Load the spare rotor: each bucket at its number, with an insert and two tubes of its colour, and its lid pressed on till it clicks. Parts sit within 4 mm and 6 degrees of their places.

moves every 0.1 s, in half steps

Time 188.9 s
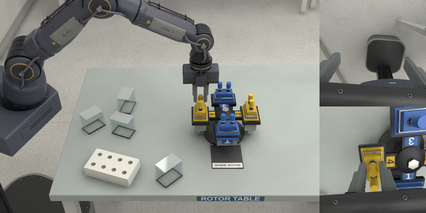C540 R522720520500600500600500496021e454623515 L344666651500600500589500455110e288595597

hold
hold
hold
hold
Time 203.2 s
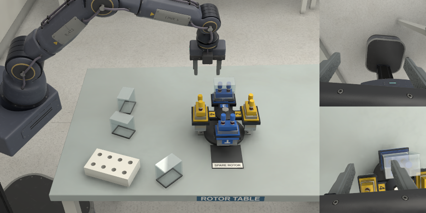C540 R527707540503598521600499492062e453621518 L344666651500600500589500455110e288595597

R402512520496506501500
R402520520496508501500
R396524521498508502500
R392526520498508502500
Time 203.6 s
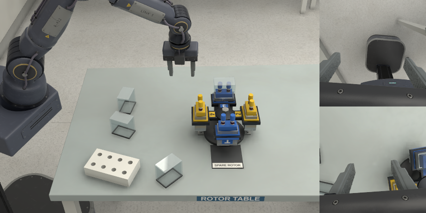C540 R506711545504598518599499486062e441609517 L344666651500600500589500455110e288595597

R392528520496506501500
R393530522496506501500
R398532521496508501500
R398536521495508503500
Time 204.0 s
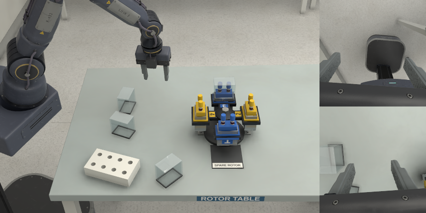C540 R484718550504599515598499481062e432603517 L344666651500600500589500455110e288595597

R396538521497506504500
R402540520498506502500
R410538517498506500500
R431528514498506502500
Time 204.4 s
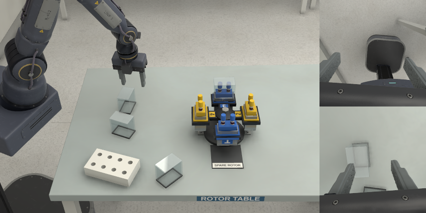C540 R463727554504599513597499476062e430602520 L344666651500600500589500455110e288595597

R452518509
R475510502
R492502501500500500500
hold
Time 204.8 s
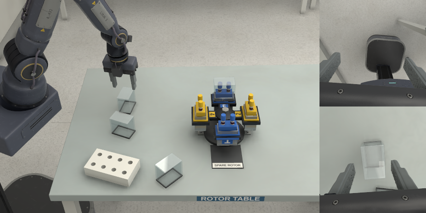C540 R457729555504599512597500474062e430602522 L344666651500600500589500455110e288595597

R498498498
R498502498
R498512498
R500524498
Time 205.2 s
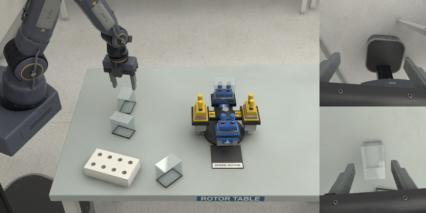C540 R457730555504599512597500474062e431602522 L344666651500600500589500455110e288595597

R501532496
R500534498
R498534498
R498534498
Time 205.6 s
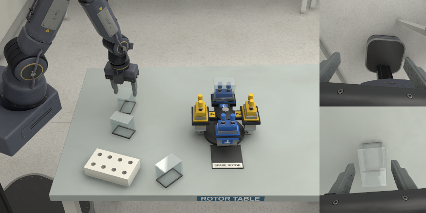C540 R457738555503599512597500474062e437606527 L344666651500600500589500455110e288595597

R498530500
R498526500
R498514498500500500500
R498504498
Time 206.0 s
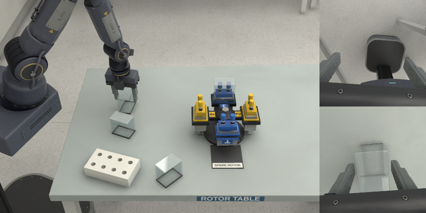C540 R457743555503599512597500474062e442610530 L344666651500600500589500455110e288595597

hold
R498498500500500500472
hold
hold
hold
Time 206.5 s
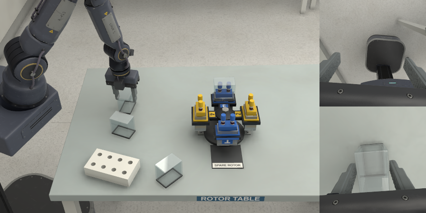C540 R457743555503599512597500474049e442610530 L344666651500600500589500455110e288595597

hold
hold
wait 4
R500500498
hold
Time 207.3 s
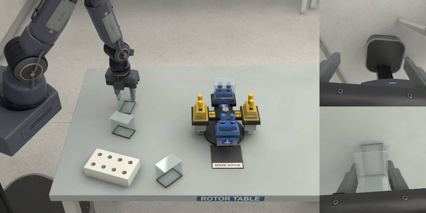C540 R457743555503599512597500474045e442610530 L344666651500600500589500455110e288595597

hold
hold
R503484496500502500500
R509468493500504500500
R527458480500512500500
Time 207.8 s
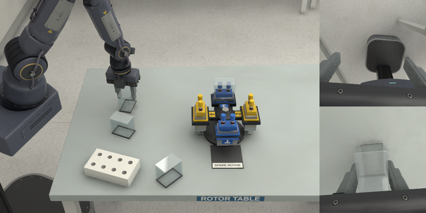C540 R458740554503599511596500473045e440608527 L344666651500600500589500455110e288595597

R546454466500522500500
R561446455500528500500
R571440448500532498500
R575438447500534498500
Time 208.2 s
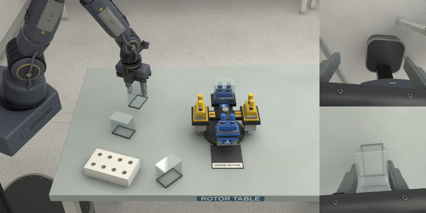C540 R471729546505599511589500455045e433604519 L344666651500600500589500455110e288595597

R575438447500534500500
R573440446500534500500
R573440446498534500500
R575438445498536500500
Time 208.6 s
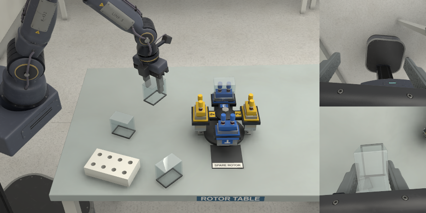C540 R487716534508599509575500434045e430602515 L344666651500600500589500455110e288595597

R575438445500536498500
R571440446500534498500
R568444450500532500500
R561458455500528500500
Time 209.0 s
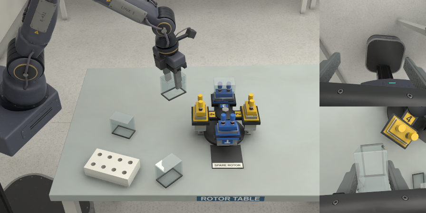C540 R503704523510599507555500417045e431603515 L344666651500600500589500455110e288595597

R555474458498526500500
R560486454498528498500
R571494448500532498500
R575498443500536500500
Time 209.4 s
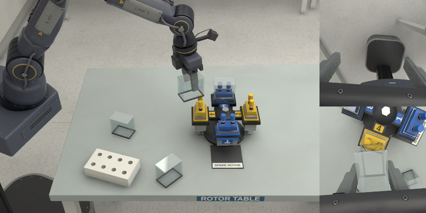C540 R517700513511599504536500407045e440608516 L344666651500600500589500455110e288595597

R578500441500538500500
R580500439500538498500
R578500441500536498500
R569504448498532498500
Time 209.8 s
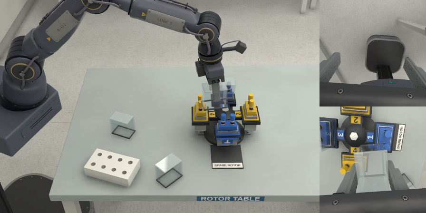C540 R534701501511599501509500400045e453622515 L344666651500600500589500455110e288595597

R555514460498526498500
R534530477500516498500
R514546488
R501548496
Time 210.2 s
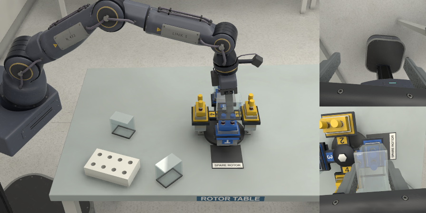C540 R542707495511599499496500400045e461634513 L344666651500600500589500455110e288595597

R498540500
R498520500
hold
hold
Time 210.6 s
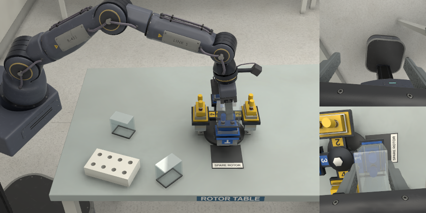C540 R542713495512599499496500400045e462635513 L344666651500600500589500455110e288595597

hold
hold
hold
R498498500500502500500
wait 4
R496496499
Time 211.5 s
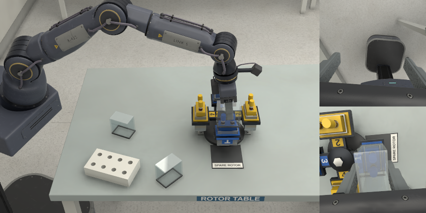C540 R543713495512599499496500400045e462635513 L344666651500600500589500455110e288595597

hold
R496496499
hold
hold
R498504500
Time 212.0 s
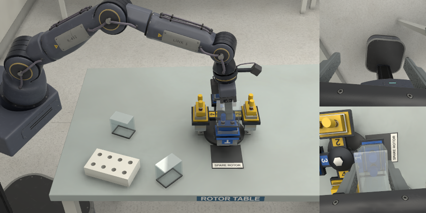C540 R542713495512599499496500400045e462635513 L344666651500600500589500455110e288595597

R498510500500498498500
R496516499
R496518499
R498518500
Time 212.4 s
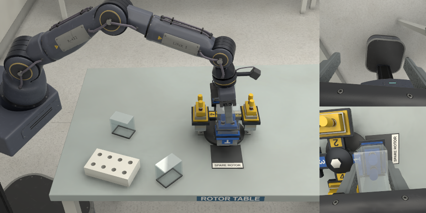C540 R542717495512599499496500400045e462636513 L344666651500600500589500455110e288595597

R498514500
hold
hold
hold
hold
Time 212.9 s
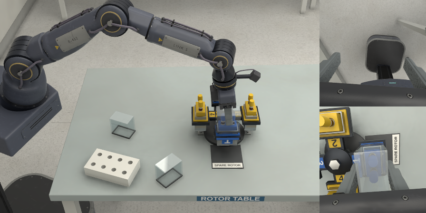C540 R542719495512599499497500400045e462637513 L344666651500600500589500455110e288595597

R498504498
R498512498
R496520499
R496522499
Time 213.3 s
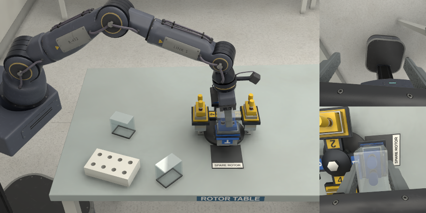C540 R542720495513599499497500400045e463638513 L344666651500600500589500455110e288595597

R496530499
R496536499
R496536499
R496534499
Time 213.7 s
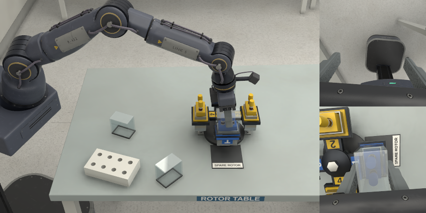C540 R542721495514599499497500400045e463638513 L343666651500600500589500455110e288595597

R496526499
R496514499
R496506499
R496500499
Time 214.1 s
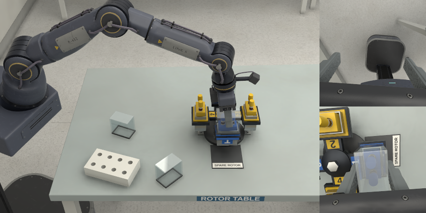C540 R543721495513599499497500400045e463637513 L344666651500600500589500455110e288595597

hold
hold
hold
hold
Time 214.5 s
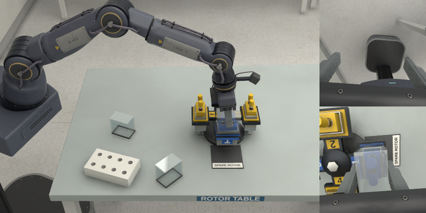C540 R543721495513599499497500400045e463637513 L344666651500600500589500455110e288595597

hold
hold
R496500499500500502510
R496500499500500502509
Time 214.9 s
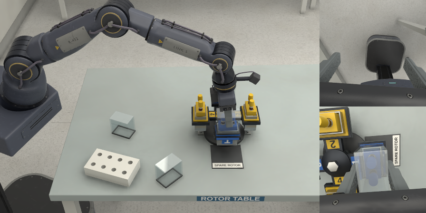C540 R543721495513599499497500400045e463637513 L344666651500600500589500455110e288595597

hold
hold
hold
hold
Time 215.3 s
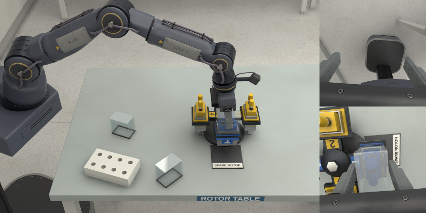C540 R542721495512599499497500400054e463638513 L344666651500600500589500455110e288595597

hold
hold
hold
R498480500
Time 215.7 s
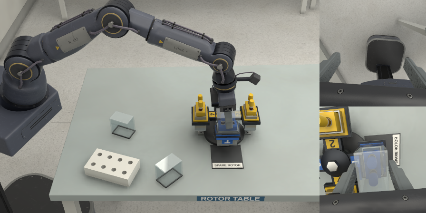C540 R542721495512599499497500400054e463638513 L344666651500600500589500455110e288595597

R496462499
R494446501
R485440504500502500508
R464452509500506500500
